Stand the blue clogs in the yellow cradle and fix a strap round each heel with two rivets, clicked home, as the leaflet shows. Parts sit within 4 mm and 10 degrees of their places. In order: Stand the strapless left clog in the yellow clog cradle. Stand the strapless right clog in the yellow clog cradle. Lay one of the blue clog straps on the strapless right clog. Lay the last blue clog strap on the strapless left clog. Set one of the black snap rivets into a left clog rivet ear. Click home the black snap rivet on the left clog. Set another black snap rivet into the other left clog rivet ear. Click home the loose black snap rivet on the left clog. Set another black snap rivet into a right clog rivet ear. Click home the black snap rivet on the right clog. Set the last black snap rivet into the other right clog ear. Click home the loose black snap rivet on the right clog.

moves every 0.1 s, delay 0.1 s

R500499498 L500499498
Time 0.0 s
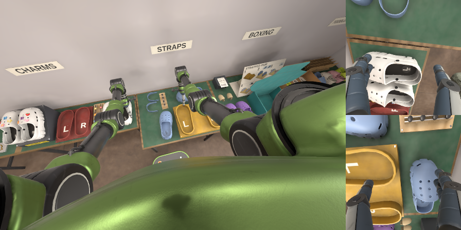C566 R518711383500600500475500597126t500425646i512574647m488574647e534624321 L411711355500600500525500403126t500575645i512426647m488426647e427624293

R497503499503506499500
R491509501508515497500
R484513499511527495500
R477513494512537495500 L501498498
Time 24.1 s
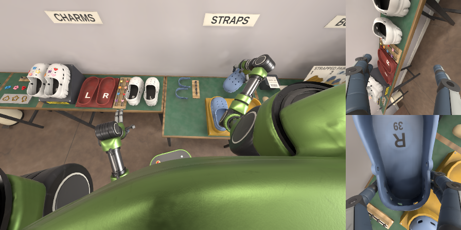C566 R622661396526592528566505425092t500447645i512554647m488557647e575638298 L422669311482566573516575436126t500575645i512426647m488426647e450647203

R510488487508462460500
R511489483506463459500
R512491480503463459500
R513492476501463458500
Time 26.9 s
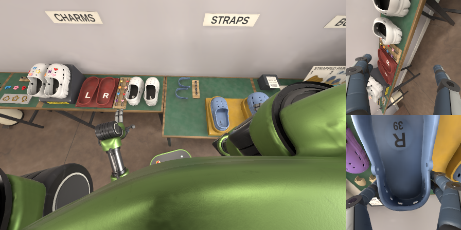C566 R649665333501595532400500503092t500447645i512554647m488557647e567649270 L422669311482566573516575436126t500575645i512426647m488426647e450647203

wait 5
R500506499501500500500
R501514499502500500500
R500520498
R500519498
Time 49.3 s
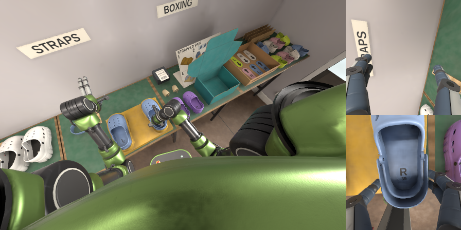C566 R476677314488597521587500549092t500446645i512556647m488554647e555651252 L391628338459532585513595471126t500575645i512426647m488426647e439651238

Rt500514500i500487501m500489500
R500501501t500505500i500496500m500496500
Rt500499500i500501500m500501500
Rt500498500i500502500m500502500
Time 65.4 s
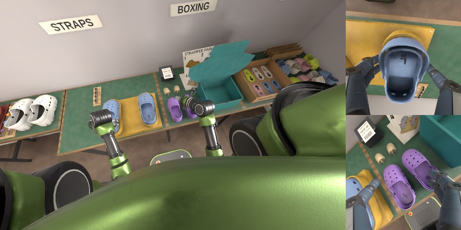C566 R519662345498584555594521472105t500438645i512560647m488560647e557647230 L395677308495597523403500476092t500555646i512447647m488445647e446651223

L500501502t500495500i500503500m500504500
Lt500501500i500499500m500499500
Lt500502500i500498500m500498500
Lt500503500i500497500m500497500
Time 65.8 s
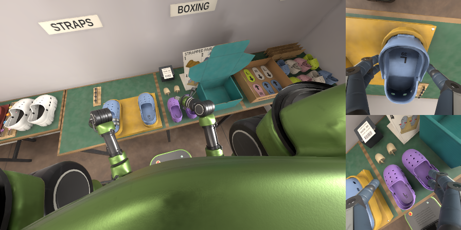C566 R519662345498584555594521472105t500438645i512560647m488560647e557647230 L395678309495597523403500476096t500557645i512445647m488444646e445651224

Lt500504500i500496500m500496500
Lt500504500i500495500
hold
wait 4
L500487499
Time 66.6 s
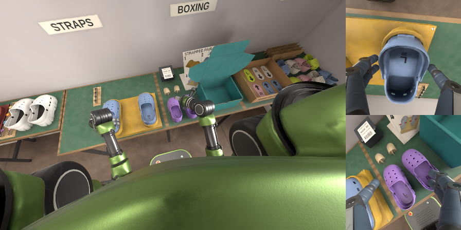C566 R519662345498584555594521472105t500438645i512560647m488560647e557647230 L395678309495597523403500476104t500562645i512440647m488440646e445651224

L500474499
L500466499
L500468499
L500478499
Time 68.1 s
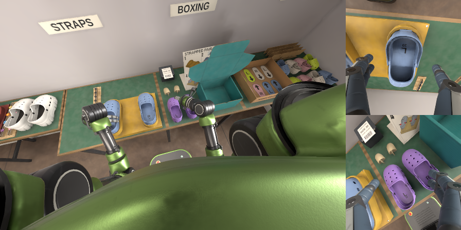C566 R519662345498584555594521472105t500438645i512560647m488560647e557647230 L395665309495597523403500476126t500574645i512428647m488428646e443652229

hold
hold
L497497503502498498500t500496500i500504500m500505500
L493494507504497497500t500488500i500512500m500512500
L489492511506495495500t500488500m500511500
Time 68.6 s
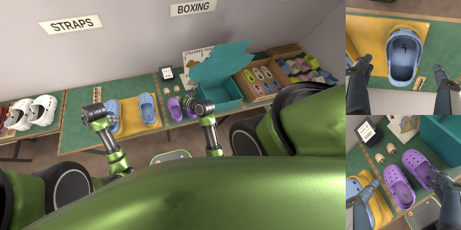C566 R519662345498584555594521472105t500438645i512560647m488560647e557647230 L394665310495597525403502475126t500573646i512429647m488429647e443652230

L487491513507494494500t500489499i500510499m500510499
L486490515508494494500t500489499i500510499m500510499
L484489517509493493500t500489500i500511500m500511500
L482490520510493493500t500488500i500512500m500512500
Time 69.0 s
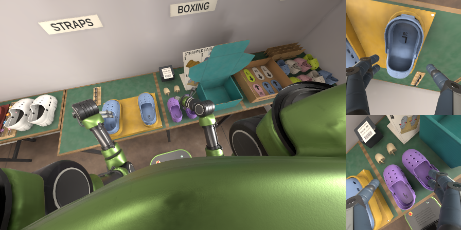C566 R519662345498584555594521472105t500438645i512560647m488560647e557647230 L390662315500594533406511469097t500557645i512443646m488444646e440651236

L480491522510492493500t500487497i500512498m500513498
L478493524510492493500t500488493i500512494m500512494
L477495525509492494500t500487486i500513488m500513487
L478498525508493495500t500488487i500513486m500512486
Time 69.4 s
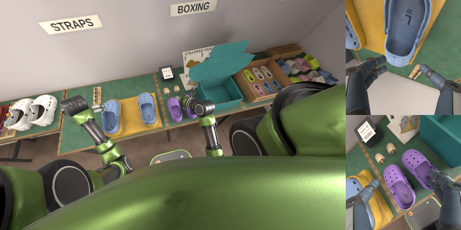C566 R519662345498584555594521472105t500438645i512560647m488560647e557647230 L382659324505589544411524462065t500541641i512459643m488460643e435650243

L478501525507493496500t500488491i500511490m500511490
L478503525506493497500t500489496i500510495m500510496
L478505525505494498500t500490499i500509499m500510499
L478506525504494499500t500494500i500505500m500505500
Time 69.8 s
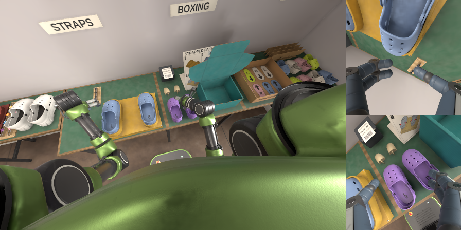C566 R519662344498584555594521472105t500438645i512560647m488560647e557647230 L374659334506585552416532457036t500527630i512473631m488473631e430649250

L479508525504495500500t500495500i500505500m500505500
L479509524503496500500t500498499i500502499m500501499
L479510524503496501500t500495497i500504498m500504498
L479511523502496502500t500498499i500501499m500501499
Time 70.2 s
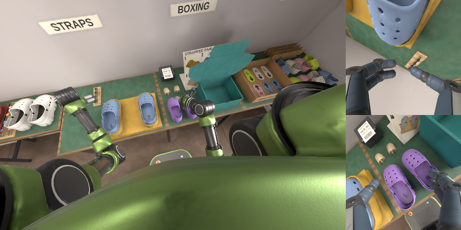C566 R519662344498584555594520472105t500438645i512560647m488560647e557647230 L366663343503583556418534453025t500521629i512479630m488479630e425646255

L479512523502497503500t500495498i500504499m500504499
L479513523501498503500t500501502i500501501m500501501
L479514523501498504500t500498500i500502500m500502500
L480514523501498504500t500503502i500500501m500499501
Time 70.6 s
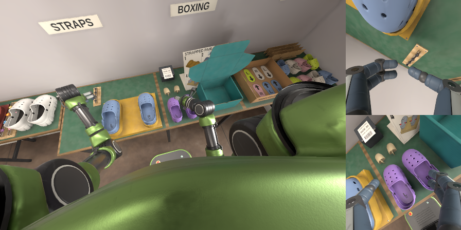C566 R519662344498584555594520472105t500438645i512560647m488560647e557647230 L358667352499582557419533451020t500518628i512481630m488481630e421644261

L480514522501498505500t500502501
L480515522501498505500
L480516521501499505500
L482517520502499504500
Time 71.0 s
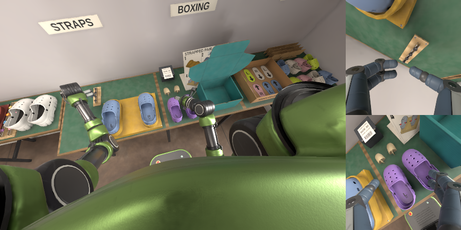C566 R519662344498584555594520472105t500438645i512560647m488560647e557647230 L350673360493581558419529450022t500520630i512481630m488481630e417640267

L484518518502499504500
L486517516502499504500
L488517514501500504500
L490516511501500503500
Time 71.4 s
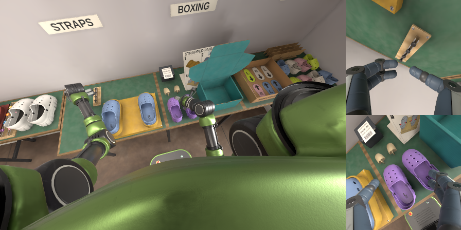C566 R519662344498584555594520472105t500438645i512560647m488560647e558647230 L344680367489580559418526450022t500520630i512481630m488481630e414637271

L493517507501500502500
L496515504
L498514501
L500512500
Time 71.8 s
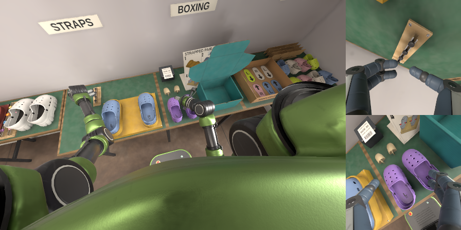C566 R519662344498584555594520472105t500438645i512560647m488560647e558647229 L341686370487579560417525450022t500520630i512481630m488481630e412635274

L501512499
L501512499
L501511499
L500507500
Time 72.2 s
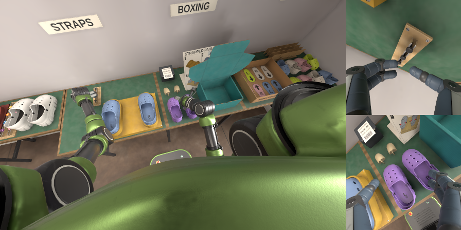C566 R519662344498584555594520472105t500438645i512560647m488560647e558647229 L341691370487579560417525450022t500520630i512481630m488481630e412634275

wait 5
L501499499
hold
hold
hold
hold
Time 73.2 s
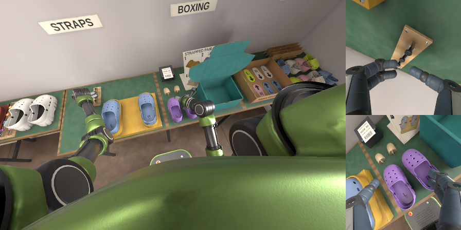C566 R519662344498584555594520472105t500438645i512560647m488560647e558647229 L341693370487579560417525450022t500520630i512481630m488481630e412634275

L501503499
L502508498501500501500
L502511498
L502512498
L501510499
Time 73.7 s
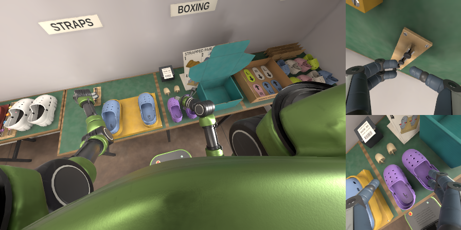C566 R519662344498584555594520472105t500438645i512560647m488560647e558647229 L341695370487579560417524450022t500520630i512481630m488481630e412634275

L501509499
L501507499
L500505499
L500503499
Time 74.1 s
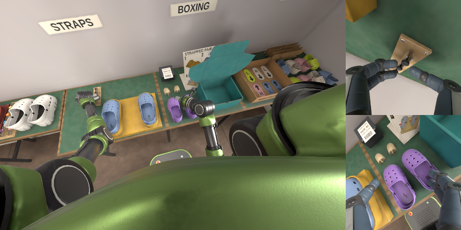C566 R519662344498584555594520472105t500438645i512560647m488560647e558647229 L341699370487578561417524450022t500520630i512481630m488481630e412634275

hold
hold
hold
Lt500495500i500505500m500505500
hold
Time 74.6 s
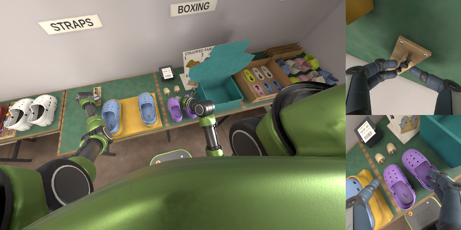C566 R519662344498584555594520472105t500438645i512560647m488560647e558647229 L341700370487578561417524450022t500520630i512481630m488481630e412634275

Lt500495500i500505500m500505500
Lt500495500i500505500m500505500
Lt500495500i500505500m500505500
Lt500500499i500500499m500505500
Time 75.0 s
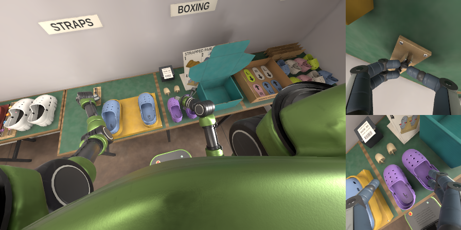C566 R519662344498584555594520472105t500438645i512560647m488560647e558647229 L341700370487578561417524450010t500514630i512486631m488487631e412634275

Lt500501499i500499499m500505500
Lm500505500
Lm500505500
Lt500499500i500501500m500500499
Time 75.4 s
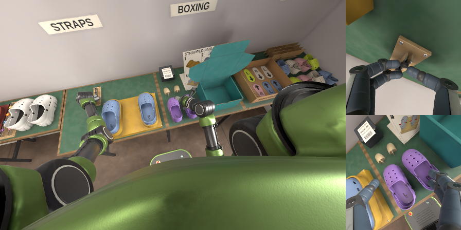C566 R519662344498584555594520472105t500438645i512560647m488560647e558647229 L341700370487578561417524450008t500515629i512485630m488493631e412634275

L501497500m500498500
L501496500t500498500m500498500
L501493499
L501491499
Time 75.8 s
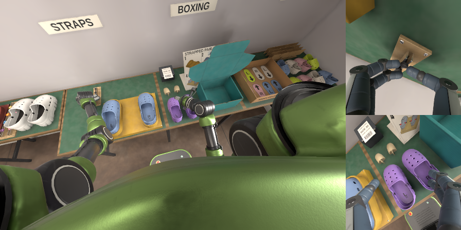C566 R519662344498584555594520472105t500438645i512560647m488560647e558647229 L341699370487578561417524450008t500514630i512486631m488492630e412634275

L501490499i500502499
L501489499
L501489499
L501490499
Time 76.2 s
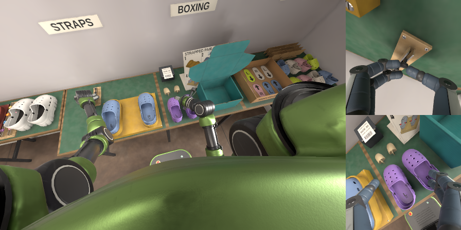C566 R519662344498584555594520472105t500438645i512560647m488560647e558647229 L341696370487578561417524450007t500514630i512486631m488492630e412634275

L500493500
L501496499
hold
hold
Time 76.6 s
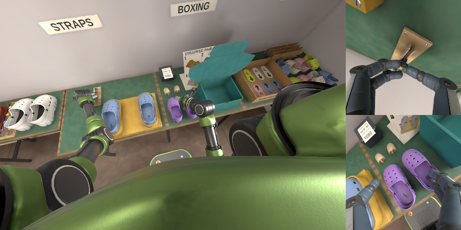C566 R519662344498584555594520472105t500438645i512560647m488560647e558647229 L341694370487578561417524450007t500514630i512486631m488492630e412635274

hold
L504485499499502501500
L509471499496503503500
L523459499490508507500
L539454498484512511500
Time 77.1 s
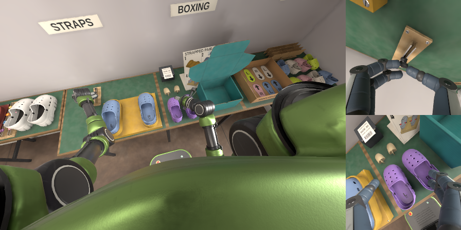C566 R519662344498584555594520472105t500438645i512560647m488560647e558647229 L343690370487579559416522451007t500514630i512486631m488492630e414635274

L553454495480515515500
L563456493479515517500
L568460490479515518500
L570464487479515518500
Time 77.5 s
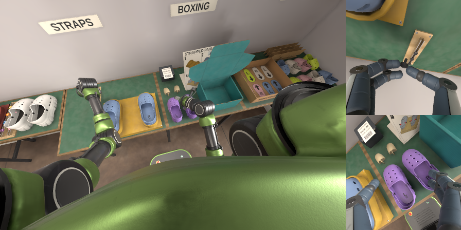C566 R519662344498584555594520472105t500438645i512560647m488560647e558647229 L359674368481588544407498463007t500514630i512486631m488492630e423639273

L571469482479515518500
L572474478479516519500
L571484470477518520500
L568495463474519522500
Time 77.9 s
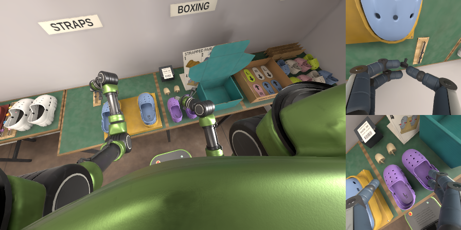C566 R519662344498584555594520472105t500438645i512560647m488560647e557647229 L384662362467591525406470486007t500514630i512486631m488492630e435643269

L562507455471521525500
L555518449468523528500
L543528444466524529500
L532535443466524528500
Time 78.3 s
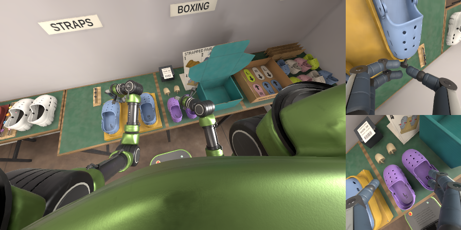C566 R519662344498584555594521472105t500438645i512560647m488560647e557647230 L406663347444583506420444524007t500514630i512486631m488492630e445648255

L516537450471520523500
L503536460477515518500
L492531474487509510500
L487525485494504505500
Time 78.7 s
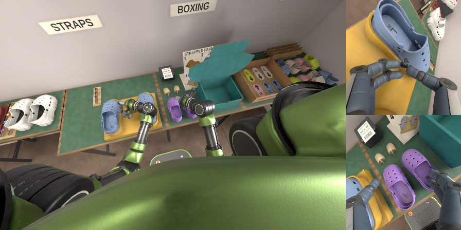C566 R519662345498584555594521472105t500438645i512560647m488560647e557647230 L413675329421562497450440563007t500514630i512486631m488492630e444651236

L489515493498501501500
L494507497
hold
hold
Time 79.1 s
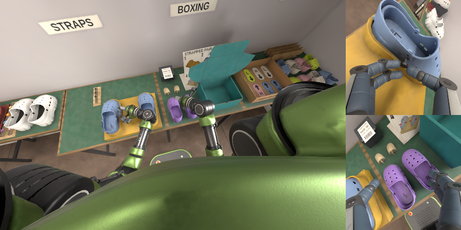C566 R519662345498584555594521472105t500438645i512560647m488560647e557647230 L410682325419558496455442568007t500514630i512486631m488492630e443652232

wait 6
L498499499
L496499499
L495499498
L496499498
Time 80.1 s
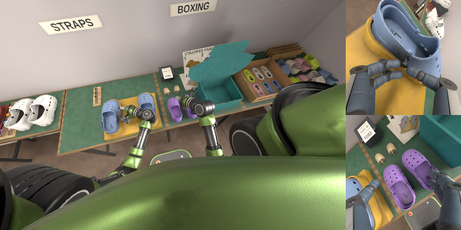C566 R519662345498584555594521472105t500438645i512560647m488560647e557647230 L409682325419558496455442568007t500514630i512486631m488492630e443652231

L497499498
L497499498
L496499498
L496500498
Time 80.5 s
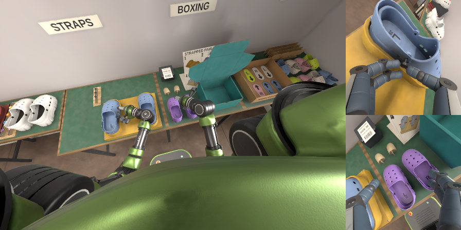C566 R519662345498584555594521472105t500438645i512560647m488560647e557647230 L408682325419558496455442568007t500514630i512486631m488492630e443652231

L497500498
L497500498
L496499499
L496499499
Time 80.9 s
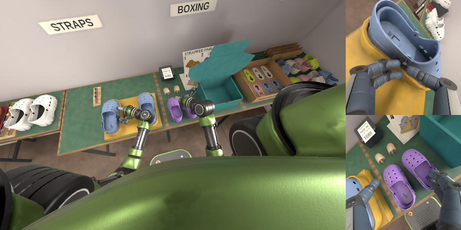C566 R519662345498584555594521472105t500438645i512560647m488560647e557647230 L407682324419558496455442568007t500514630i512486631m488492630e443652230

L496499498
L497499498
hold
Lt500499499i500501500
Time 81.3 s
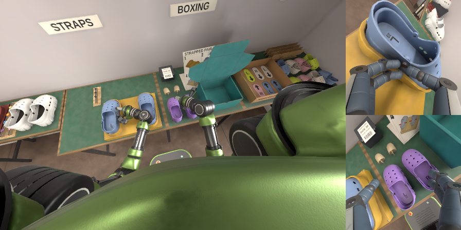C566 R519662345498584555594521472105t500438645i512560647m488560647e557647230 L405682324419558496455442568007t500514630i512486630m488492630e443652230

hold
hold
Li500501500
Lt500500501i500500499
